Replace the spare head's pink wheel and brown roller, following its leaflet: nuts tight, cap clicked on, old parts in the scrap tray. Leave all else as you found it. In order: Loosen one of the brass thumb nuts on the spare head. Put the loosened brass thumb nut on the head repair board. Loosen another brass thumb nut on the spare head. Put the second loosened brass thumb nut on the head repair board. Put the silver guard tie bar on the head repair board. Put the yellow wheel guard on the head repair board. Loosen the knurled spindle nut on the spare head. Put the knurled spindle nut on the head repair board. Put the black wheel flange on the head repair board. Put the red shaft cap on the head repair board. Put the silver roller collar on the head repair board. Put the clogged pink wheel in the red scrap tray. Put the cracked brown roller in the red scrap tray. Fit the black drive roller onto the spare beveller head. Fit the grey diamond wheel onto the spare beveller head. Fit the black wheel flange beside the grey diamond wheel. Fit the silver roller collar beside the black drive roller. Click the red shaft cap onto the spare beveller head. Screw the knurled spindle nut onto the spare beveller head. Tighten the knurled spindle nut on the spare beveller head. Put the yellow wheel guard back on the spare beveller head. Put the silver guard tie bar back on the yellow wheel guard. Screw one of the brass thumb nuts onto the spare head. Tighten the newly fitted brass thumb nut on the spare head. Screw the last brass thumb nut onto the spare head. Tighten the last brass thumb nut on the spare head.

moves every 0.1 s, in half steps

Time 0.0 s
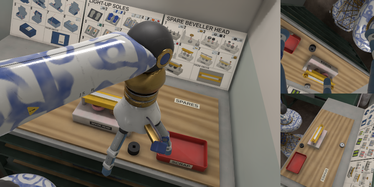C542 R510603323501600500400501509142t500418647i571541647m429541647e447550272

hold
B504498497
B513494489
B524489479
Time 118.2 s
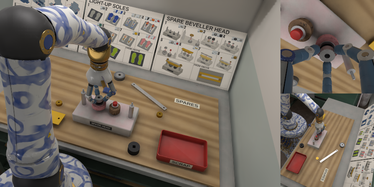C542 R479649404500600500402500521032t500476645i520512645m479512645e459550333

R500500500500620500500t500498501i502501501
R500500500500620500500t500498501i502501501m499501501
R500500500499622502500
R500500500499622502500
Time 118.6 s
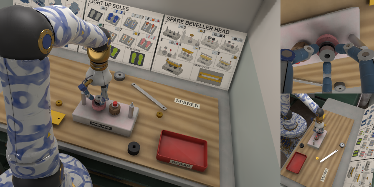C542 R479649404500600500454500589036t500474647i523513647m477513646e459550334

R500500500500620500500
R500500500500620500500m499500500
R500498500500620500500
R500498500500620500500
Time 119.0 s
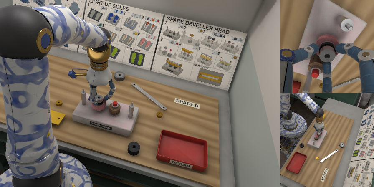C542 R479649404500600500529500596037t500473647i523513647m477513646e458550334

R500500500500620500500
R501500498500622500500
R501500498500622500500
R500500500500620500500e489500504
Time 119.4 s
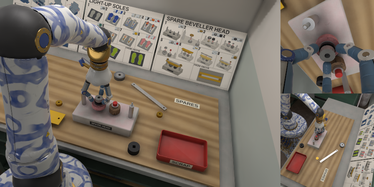C542 R479649404500600500592500538037t500473647i523513647m477513646e457550334

R500500500500620500500
R499500502500620500500
R500500500500620500500
R500498500500618500500
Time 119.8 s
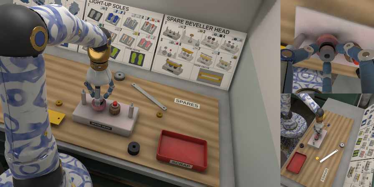C542 R479649404500600500583500444037t500473647i523513647m477513646e455550335

R500498500500616500500
R500500500500600500500t500506500i496497500m504498500
R500500500500572500500
R500500500500542500500i495497500m504498500
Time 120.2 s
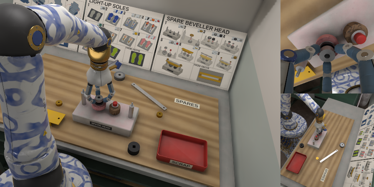C542 R479649404500600500527500404031t500478647i521512647m479512647e455550335

Rt500502499i498499499m501500499
Rt500508497i491495496m509495496
Rt500514494i484491491m516491492
Rt500520491i477487486m523487487
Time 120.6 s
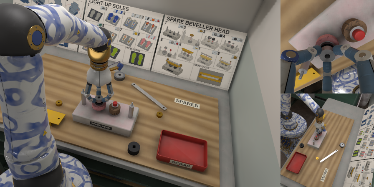C542 R479649404500600500519500402023t500481646i517510646m482510645e454550335

Rt500520489i475486484m524487485
R501498498500498500500t500518491i478487487m521489488
R501498498500484500500t500513494i484490491m515492492
R501498498500462500500i483490491m516492492
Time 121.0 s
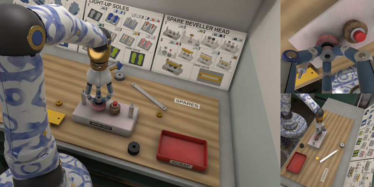C542 R479649404500600500527500404023t500481646i517510646m482509645e455550335

R501498498500430500500t500514493m517492491
R501498498500402500500t500513494i484490491m516493492
R501498498500386500500i485490492
R501498498500378500500t500512494m515494493
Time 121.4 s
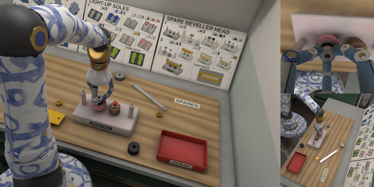C542 R479649404500600500584500445023t500481646i517510646m483509645e456550335

R501498498500378500500i486491492
R501498498500380500500m514494493
R500498500500380500500
R500498500500378500500t500513494i484490491m515493492
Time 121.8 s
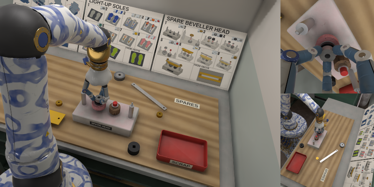C542 R479649404500600500595500530023t500481646i517510646m483510645e457550334

R500498500500378500500t500514493i483489490m517492491
R500498500500380500500i482489490
R500498500502380501500
R500498500502378501500
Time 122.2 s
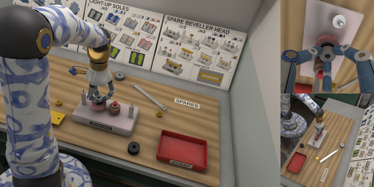C542 R479649404500600500548500588023t500481646i517510646m483510645e458550334

R500498500500378500500
R500498500500380500500
R500498500500380500500
R500498500500378500500t500514493i482488489m518492490
